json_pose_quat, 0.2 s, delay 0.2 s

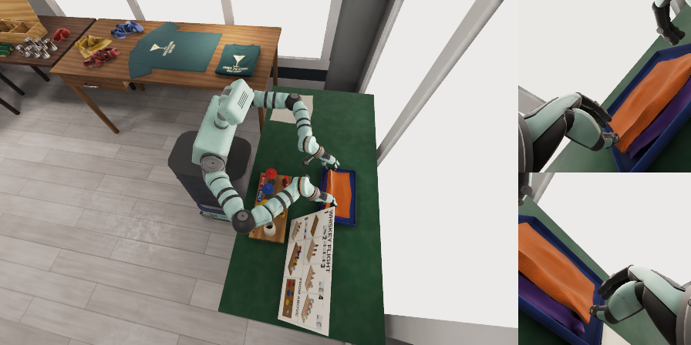R 680 -249 81, 24 -2 -97, 96 -9 25, 20, tips 13 23 104, 18 56 106, 4 56 105. L 680 -55 84, 25 -2 -97, -96 10 -25, 20, tips 13 -23 105, 18 -56 106, 3 -56 105. Base. Camera 510 -693 1129, -15 46 -87, 98 20 -6
{"right": {"position": [0.680, -0.249, 0.081], "rotation": [0.092, 0.735, 0.667, 0.083], "gripper": 0.020, "thumb": [0.013, 0.023, 0.104], "index": [0.018, 0.056, 0.106], "middle": [0.004, 0.056, 0.105]}, "left": {"position": [0.680, -0.055, 0.084], "rotation": [0.084, -0.664, 0.737, -0.093], "gripper": 0.020, "thumb": [0.013, -0.023, 0.105], "index": [0.018, -0.056, 0.106], "middle": [0.003, -0.056, 0.105]}, "base": [0.000, 0.000, 0.000]}

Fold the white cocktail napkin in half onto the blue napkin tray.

{"right": {"position": [0.681, -0.248, 0.094], "rotation": [0.081, 0.736, 0.667, 0.077]}, "left": {"position": [0.681, -0.055, 0.094], "rotation": [0.075, -0.665, 0.738, -0.087], "thumb": [0.012, -0.022, 0.105]}}
